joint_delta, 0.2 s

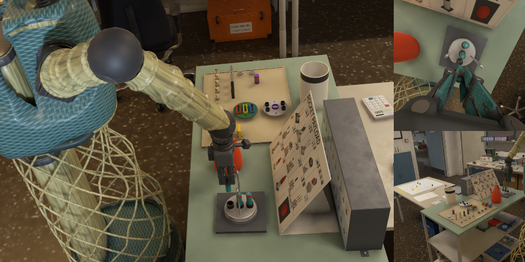R joints 145 47 -4 127 -81 -35 57, 516 -431 189, -1 0 -100, -21 -98 0, 14. Torso joints 797. Base. Camera 419 -1479 1349, 2 74 -67, 98 -14 -13

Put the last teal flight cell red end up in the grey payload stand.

R441494508488445539548486 B500500500
